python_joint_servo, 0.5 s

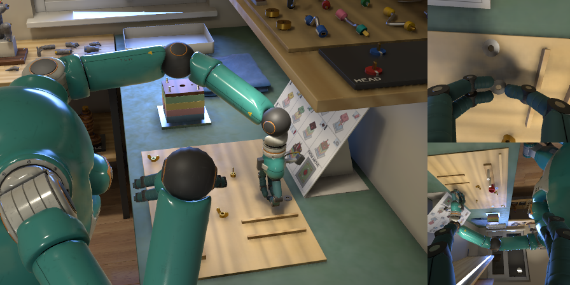R joints 41 67 39 128 132 -102 -105, 302 -243 332, 8 76 -64, -100 10 -1, 126, tips 0 -75 146, 12 74 147, -12 74 147. L joints 114 34 -103 64 -71 68 -43, 597 60 23, 0 -1 -100, -6 -100 1, 14, tips 0 17 129, 12 -14 131, -12 -14 130. Torso joints 416. Base. Camera 173 -983 877, 21 83 -52, 97 -25 0
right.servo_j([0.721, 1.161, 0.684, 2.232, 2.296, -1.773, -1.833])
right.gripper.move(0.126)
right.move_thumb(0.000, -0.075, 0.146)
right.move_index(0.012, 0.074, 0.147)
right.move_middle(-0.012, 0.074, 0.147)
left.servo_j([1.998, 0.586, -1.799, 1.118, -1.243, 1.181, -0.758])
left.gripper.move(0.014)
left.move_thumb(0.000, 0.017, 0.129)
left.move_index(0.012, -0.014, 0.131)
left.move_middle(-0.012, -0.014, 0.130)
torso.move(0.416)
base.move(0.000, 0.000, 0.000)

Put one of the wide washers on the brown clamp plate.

left.servo_j([2.051, 0.840, -1.814, 1.350, -1.249, 1.195, -0.620])
left.gripper.move(0.000)
left.move_thumb(0.000, 0.014, 0.128)
left.move_index(0.012, -0.012, 0.130)
left.move_middle(-0.012, -0.012, 0.129)
